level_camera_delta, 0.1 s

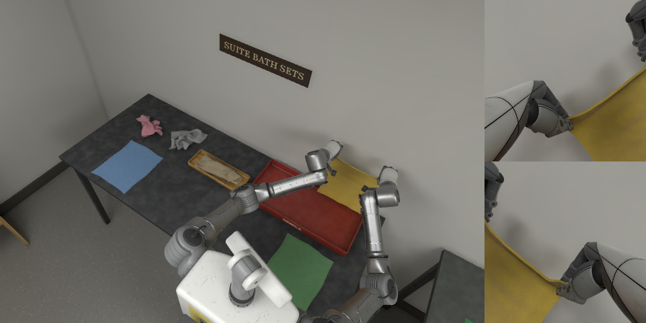R 693 1118 860, 22 86 45, 38 -50 78, 0, tips 17 40 135, 18 57 136, 7 48 68, -11 47 60. L 507 1118 984, 34 86 37, -58 50 -64, 0, tips 18 -46 135, 17 -59 137, 7 -48 68, -11 -47 60. Base. Camera 1433, 4 77 64, 100 -6 0

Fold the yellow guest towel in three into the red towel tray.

R499505499500500500500t503525490i505476489m500500500r500499500 L499505500500500500500t503476490i505526489m500500500r500500500 B500500500
